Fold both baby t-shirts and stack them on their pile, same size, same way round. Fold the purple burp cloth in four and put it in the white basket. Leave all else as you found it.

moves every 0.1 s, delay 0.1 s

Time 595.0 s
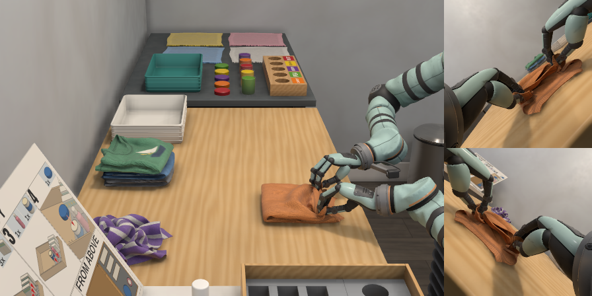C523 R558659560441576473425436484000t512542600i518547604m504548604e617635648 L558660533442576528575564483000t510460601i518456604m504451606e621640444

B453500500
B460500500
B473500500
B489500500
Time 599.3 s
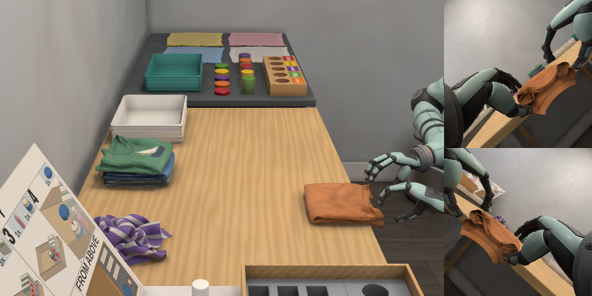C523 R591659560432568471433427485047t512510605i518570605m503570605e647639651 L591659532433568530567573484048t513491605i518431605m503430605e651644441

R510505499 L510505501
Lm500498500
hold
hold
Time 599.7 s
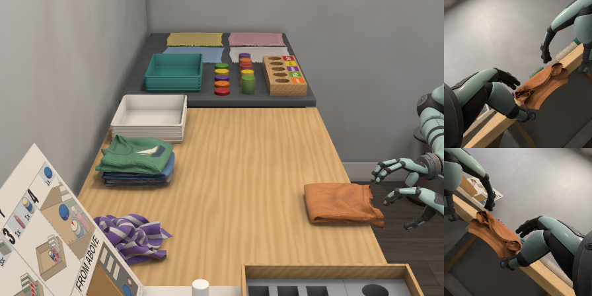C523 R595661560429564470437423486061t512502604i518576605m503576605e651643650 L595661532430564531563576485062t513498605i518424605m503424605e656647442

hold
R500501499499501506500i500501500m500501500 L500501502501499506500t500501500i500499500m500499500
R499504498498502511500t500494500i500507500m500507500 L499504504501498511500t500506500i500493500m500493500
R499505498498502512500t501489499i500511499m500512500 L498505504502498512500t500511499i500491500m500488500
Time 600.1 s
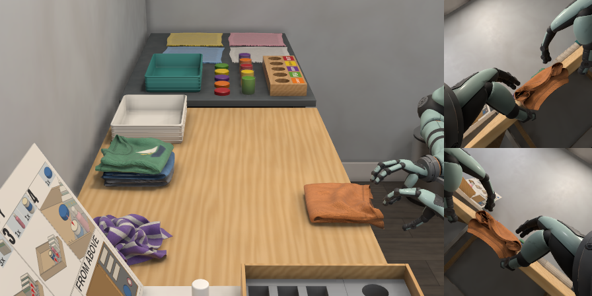C523 R594661560425559470442420488062t512501604i518577605m503577605e651643649 L594662533426559531558580487063t513499604i518423605m503423605e656648443

R498505498498502512500t501489499i500511499m500512500 L498505504502498512500t500511499i500492500m500489500e500507509
R498505498498502512500 L498505504502498512500i500493499
R498505498499501512500e499506490 L498505504502498512500
R496505499498501511500t500499500e496504491 L496505502502499511500
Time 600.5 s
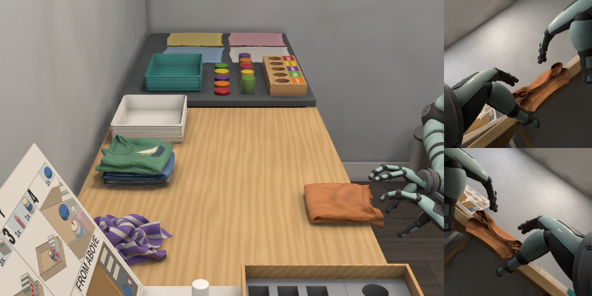C523 R593664559415544471457410491080t513490603i518589604m503589605e654648645 L592664534415544530543590491081t513510603i518412605m503411605e657652447

R493505500498500510500e497504492 L493504500502500510500
R491504501498500510500e497504492 L491504499502500510500
R491503501498500509500 L491504499502500510500
R491501501499500506500 L491502499501500506500
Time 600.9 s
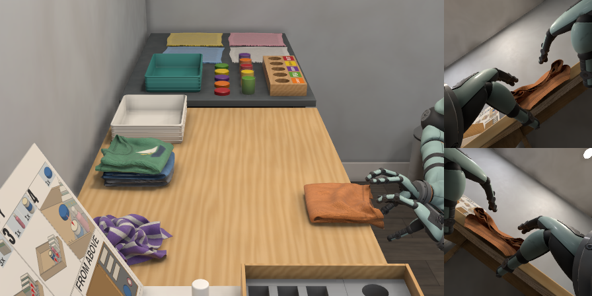C523 R589666559409529471472404494080t513489603i518589604m503590605e652650642 L589666534409529531528596494081t513511603i518412605m503411605e656654451

R490500501 L491499499
R491499500 L491498500
R491498500 L491498500
R491498500 L490498500
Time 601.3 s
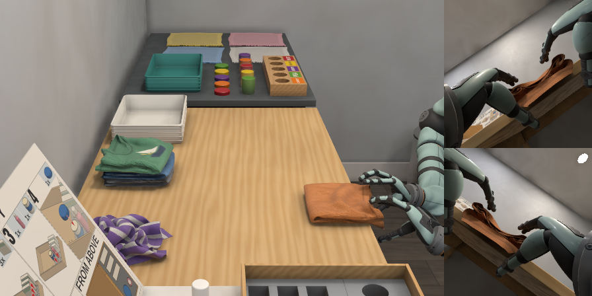C523 R585666559408525470475403495080t513489603i518589604m503590605e650650640 L584666534408525531525597495081t513511603i518412605m503411605e654654453

R491498500 L490498500
R491498500 L491498500
R491498500 L492498500
R495498500 L495498500
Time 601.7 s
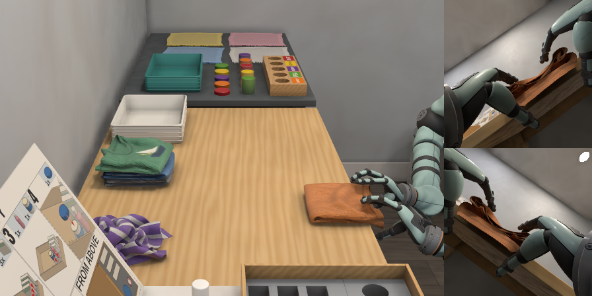C523 R580666559408525470475403495080t513489603i518589604m503590605e648649639 L580666534408525531525597494081t513511603i518412605m503411605e652653454

hold
hold
hold
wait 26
R501494500 L502495500
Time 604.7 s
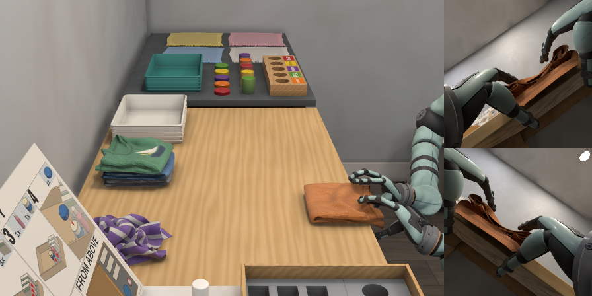C523 R579666559408525470475403495080t513489603i518589604m503590605e648649638 L579666534408526531525597495081t513511603i518412605m503411605e651653454

R502490500 L502491500
R502489500 L502489500
R502489500t500502500m500499500 L502488500t500498501i500501500m500502500
R502487500t500506502i500497501m500498501 L502486499
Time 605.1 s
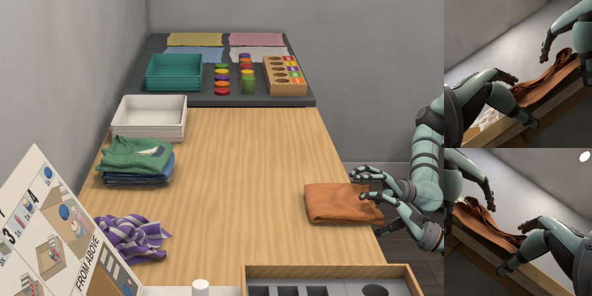C523 R579663559408525470475403495080t513489603i518589604m503590605e648648640 L579663535408526531525597494081t513511603i518412605m503411605e651652454

R502485500t500504501i500498500m500497500e495494504 L502485499t500496501i500502500m500503500e495495495
R501486500t500506502i500497501 L501486500t500494502m500500501
R499489500t500515502i499491502m500493500 L499488500t500485503i500504501m500503501
R498492500500500499500t499502500i500496500m500496500 L498491500500500500500t500497500i500500499m500504500
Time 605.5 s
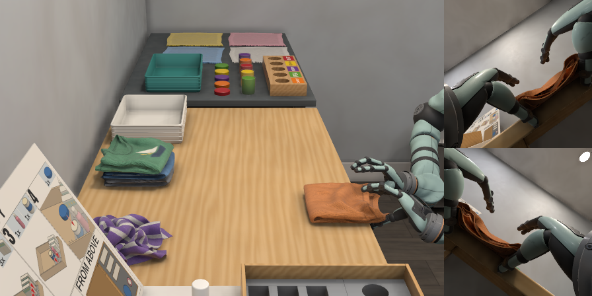C523 R580658559408526471475403495079t513494605i518586605m503587605e646646641 L580658534408526531525597495079t512507604i518418606m503413605e650651451

R498495500500500498500t500504501i500495501 L497494500500500499500t500494501i500501500m500503500
Rt500515500i500490500m500495500 L498498500499500498500t501484502i500507501m500506500
R500500500500500499500t500522500i500486501m500493500 L500501500t501478502i500510501m500507500
R500502500t501530497i499482500m500491500 L500501500500500499500t501469500i500514500m500510500
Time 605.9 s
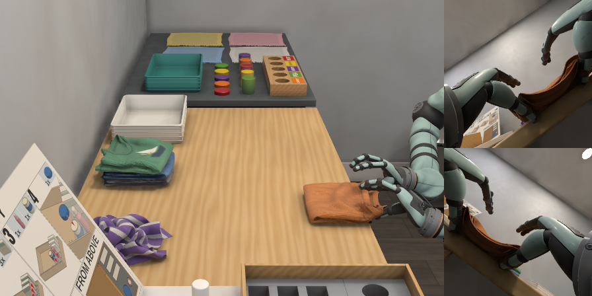C523 R579656559409527470473404495066t514501606i518578606m503582605e646646642 L579656534409528531527596494068t513501605i517424608m503417606e649650451

R498501500t501528495i500486499m500491500 L499502500t500475498i500509500
R499502500501500499500t502526491i500479495m500484499 L498501500500500500500t501472494i500510497m500513498
R501502500t498488500i501502499m500491500 L501502501t499499498i501504497m500514500
R503501500500500499500t498476502i500513500m500501500 L503501500500500499500t499510500i501499497m500512500
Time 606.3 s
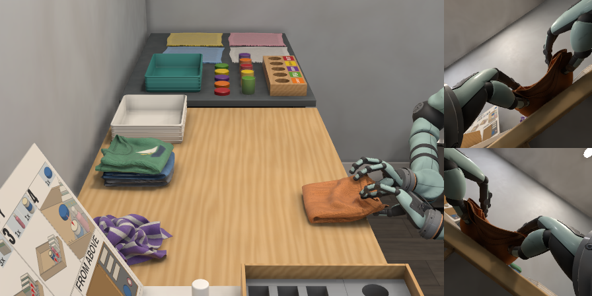C523 R579657559409529471471404494018t515533602i517557605m503570605e646646642 L578657534409529531529596494023t514471605i517441609m503428605e649650451

R503501500t498479503i500510501m500498500 L503501500t498512501i500498499m500509501
R502501500500500499500t499488501i500507500m500503500 L502501499t499511500i500493500m500499500
R501502500t500498500i500499500m500498500 L501502499500500499500t500503500i500498500m500500499
R501502500501500499500 L501502500t500507500i500493500m500494500
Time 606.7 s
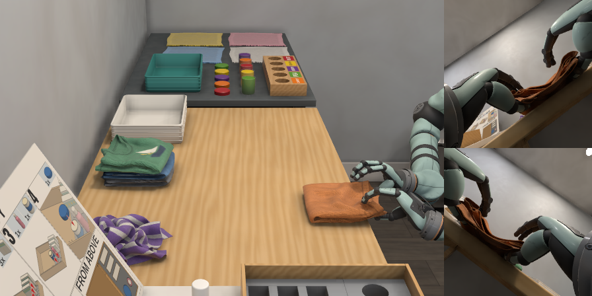C523 R579658559409530471470405494039t513514604i518566605m503566605e646646642 L579658534410530531530595494027t513480605i518441606m503441606e650650451

R501502500t500501500i500497500m500497500 L501502500499500499500t500501500i500499500m500499500
R502502501500500499500t500503500m500499500 L501502500t500502500i500499500m500499500
R502503500t500510499i500494499m500497499 L501502500500500499500t499500500i500504500m500503500
R501502500500500499500t501519495i500487497m500494498 L502502500500500498500t500497499i500504499m500502499
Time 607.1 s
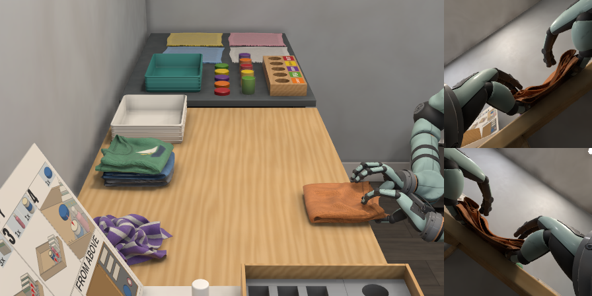C523 R580660559410532471469405493033t513518604i518564605m503564605e647646642 L579660534410532530531595493031t513480604i518437606m503437605e650651451

R501501500t502522493i500485496m500492498 L502502500t500492498i500507498m500503499
R502501501501500499500t503525490i499483495m500489498 L501502499t502482495i499513496m500506498
R502501500t499489504i500505502m500501502 L501501500500500499500t503473490i499519494m500510497
R502501500500500499500t498485505i500507503m500499502 L502501500t502481493i500513496m500508498
